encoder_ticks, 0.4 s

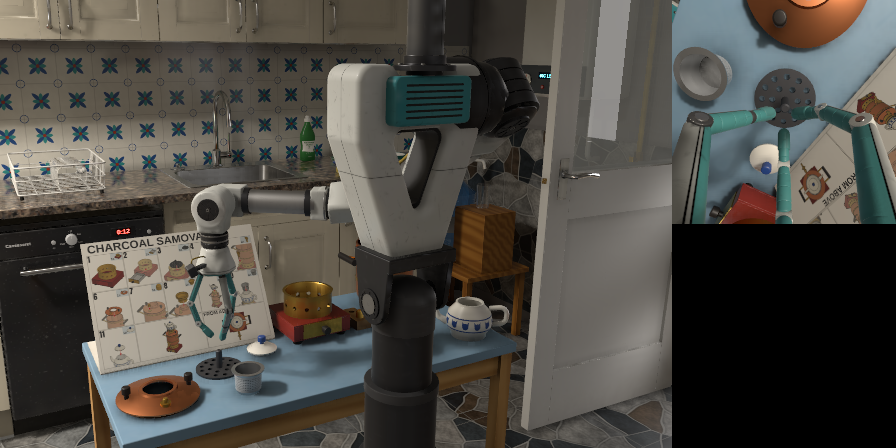R joints 52 4 -64 63 -134 90 -130, 534 97 90, 0 0 -100, 100 0 0, 22, tips 0 -18 199, 15 9 198, -15 9 199. Torso joints 479. Base. Camera -770 621 698, 82 -52 -25, -54 -84 1
2645,2094,1324,2765,528,3075,567,22,0,-18,199,15,9,198,-15,9,199,479,0,0,2048

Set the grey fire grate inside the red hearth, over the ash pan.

2637,2090,1320,2747,523,3055,560,31,0,-22,199,19,11,199,-19,11,199,479,0,0,2048
